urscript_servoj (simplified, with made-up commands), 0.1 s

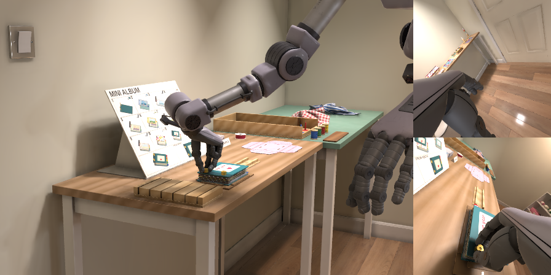R joints 27 14 39 -4 -103 155, 376 -473 49, -4 -2 -100, -96 -27 4, 9, tips 14 35 124, 21 59 126, 5 58 125, -12 43 56, -28 40 51. L joints 22 23 85 23 -70 -2, 593 425 239, 0 0 -100, -100 0 0, 96, tips 15 12 123, 26 -105 124, 5 -106 125, -16 -106 122, -40 -102 103. Torso joints 770. Base. Camera 1124 891 439, -47 -86 -19, -88 48 1
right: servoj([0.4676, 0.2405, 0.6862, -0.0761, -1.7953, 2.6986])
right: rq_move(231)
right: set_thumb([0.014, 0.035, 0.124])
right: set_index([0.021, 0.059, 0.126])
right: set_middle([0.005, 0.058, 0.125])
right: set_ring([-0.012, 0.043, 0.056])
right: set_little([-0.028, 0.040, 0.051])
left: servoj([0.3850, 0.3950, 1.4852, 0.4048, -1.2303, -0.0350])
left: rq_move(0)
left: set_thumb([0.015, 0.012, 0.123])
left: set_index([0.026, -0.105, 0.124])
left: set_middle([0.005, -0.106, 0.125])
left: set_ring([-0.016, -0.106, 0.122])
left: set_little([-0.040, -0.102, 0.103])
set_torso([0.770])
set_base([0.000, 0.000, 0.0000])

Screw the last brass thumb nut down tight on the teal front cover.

right: servoj([0.5023, 0.2545, 0.6349, -0.0184, -1.8100, 2.7663])
right: rq_move(228)
right: set_thumb([0.014, 0.034, 0.124])
right: set_index([0.021, 0.060, 0.125])
right: set_middle([0.005, 0.059, 0.125])
left: servoj([0.3835, 0.3974, 1.4869, 0.4070, -1.2322, -0.0346])
set_base([0.000, 0.000, 0.0001])
